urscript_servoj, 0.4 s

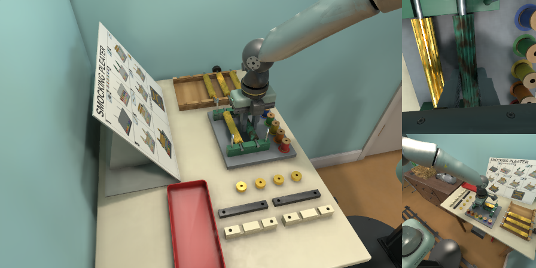R joints 19 36 -16 98 13 47 49, 501 -274 50, 0 0 -100, -100 0 0, 21. Torso joints 458. Camera 761 275 612, -15 -69 -71, -98 22 -1
servoj([0.3312, 0.6345, -0.2758, 1.7187, 0.2212, 0.8226, 0.8627])
rq_move(206)
set_torso([0.458])

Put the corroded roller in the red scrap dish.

servoj([0.3116, 0.5489, -0.3014, 1.6795, 0.1912, 0.9432, 0.8863])
rq_move(254)
